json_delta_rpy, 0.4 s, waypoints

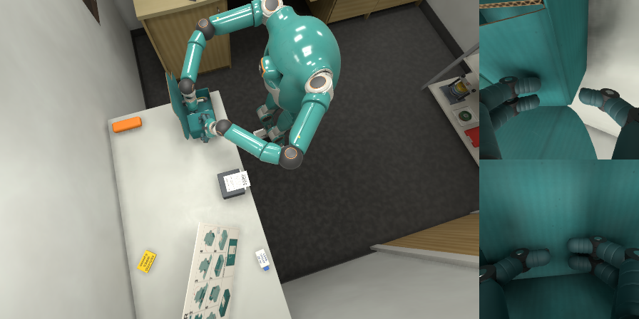R 555 -49 -1, 5 7 -100, 14 99 7, 17, tips 0 -18 125, 12 16 128, -12 17 129. L 554 94 96, 38 -53 -76, 36 84 -41, 41, tips 0 30 129, 12 -27 129, -12 -29 130. Base. Camera 552 620 1145, -10 -27 -96, -92 39 -1

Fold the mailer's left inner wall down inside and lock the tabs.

{"right": {"position": {"x": -0.9, "y": 1.4, "z": -12.0}, "rotation": {"roll": 0.2, "pitch": 0.2, "yaw": 0.0}, "grip": 0.17, "thumb": {"thumb_x": 0.0, "thumb_y": -2.3, "thumb_z": 4.4}, "index": {"index_x": 0.0, "index_y": 2.9, "index_z": 2.4}, "middle": {"middle_x": 0.0, "middle_y": 1.4, "middle_z": 1.3}}, "left": {"position": {"x": -10.7, "y": -5.8, "z": -37.5}, "rotation": {"roll": 2.8, "pitch": -0.2, "yaw": 1.5}, "grip": 0.34, "thumb": {"thumb_x": 0.0, "thumb_y": 0.0, "thumb_z": -0.1}, "index": {"index_x": 0.0, "index_y": -4.5, "index_z": 3.1}, "middle": {"middle_x": 0.0, "middle_y": -0.6, "middle_z": 0.0}}, "base": {"forward": -0.1, "left": -0.2, "turn_left": 0.0}}
